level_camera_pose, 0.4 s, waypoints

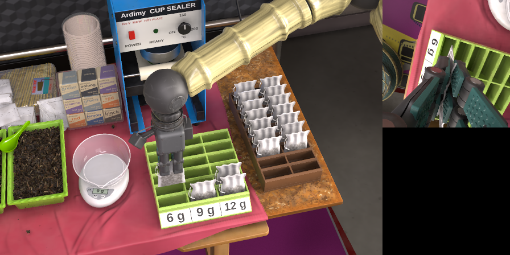R -69 1097 872, -1 100 1, -21 -1 98, 5. Base. Camera 1274, -2 74 67, 100 2 0
R483774468499600501479499598005 B500500500

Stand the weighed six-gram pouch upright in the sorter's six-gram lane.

R483784468499600500479499598004
